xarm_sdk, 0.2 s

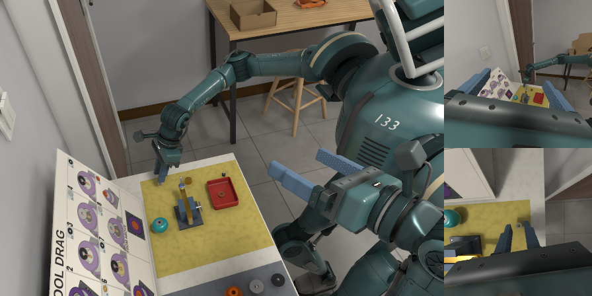R 564 -261 41, 34 5 -94, 15 -99 0, 25. L 368 173 461, 42 -90 -11, -86 -35 -38, 110. Base. Camera 577 486 841, -19 -69 -69, -96 29 -2
right.set_servo_cartesian([563.6, -260.6, 41.4, 179.7, -20.2, 8.8])
right.set_gripper_position(195)
left.set_servo_cartesian([367.9, 173.4, 461.0, -106.8, -66.6, -139.4])
left.set_gripper_position(850)
base.move(0.0, 0.0, 0.0)

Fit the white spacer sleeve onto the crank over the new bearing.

right.set_servo_cartesian([563.6, -260.6, 26.4, 179.7, -20.1, 8.8])
base.move(-0.2, 0.0, 0.0)
